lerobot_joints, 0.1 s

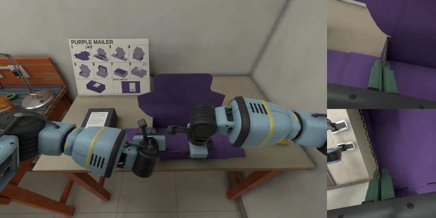R joints 96 32 -93 113 72 -85 -9, 414 -107 50, 1 0 -100, 100 1 1, 3. L joints 94 20 -111 111 7 -86 109, 517 47 50, 84 -2 -54, -2 -100 1, 2. Torso joints 444. Base. Head 0 47. Camera 172 0 556, 68 0 -73, 0 -100 0
{"right_j1.pos": 95.8, "right_j2.pos": 32.2, "right_j3.pos": -92.5, "right_j4.pos": 112.6, "right_j5.pos": 71.8, "right_j6.pos": -85.1, "right_j7.pos": -8.8, "right_grip.pos": 2, "left_j1.pos": 94.4, "left_j2.pos": 20.1, "left_j3.pos": -110.8, "left_j4.pos": 110.7, "left_j5.pos": 6.7, "left_j6.pos": -85.9, "left_j7.pos": 109.2, "left_grip.pos": 2, "t1.pos": 443.7, "forward.pos": 0.0, "left.pos": 0.0, "turn_left.pos": 0.0, "pan.pos": 0.0, "tilt.pos": 46.9}

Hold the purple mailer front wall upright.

{"right_j1.pos": 95.7, "right_j2.pos": 32.0, "right_j3.pos": -92.4, "right_j4.pos": 111.8, "right_j5.pos": 72.5, "right_j6.pos": -85.1, "right_j7.pos": -9.1, "right_grip.pos": 16, "left_j1.pos": 93.3, "left_j2.pos": 19.8, "left_j3.pos": -111.2, "left_j4.pos": 110.7, "left_j5.pos": 5.1, "left_j6.pos": -86.7, "left_j7.pos": 110.2, "left_grip.pos": 4, "t1.pos": 443.6, "forward.pos": 0.0, "left.pos": 0.0, "turn_left.pos": 0.0, "pan.pos": 0.0, "tilt.pos": 46.9}
